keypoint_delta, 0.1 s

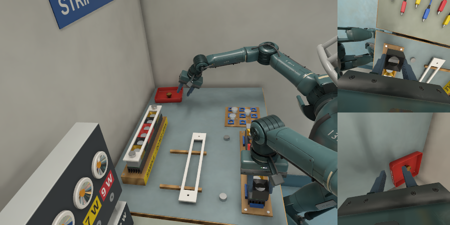R -3 643 1132, -44 85 29, -89 -46 1, 44. L 184 594 459, 0 100 1, -98 0 22, 42. Base. Camera 715, -7 56 83, 99 12 0

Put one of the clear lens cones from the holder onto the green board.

R521496477506509464524509525 L500500500509500498491500502 B500500500
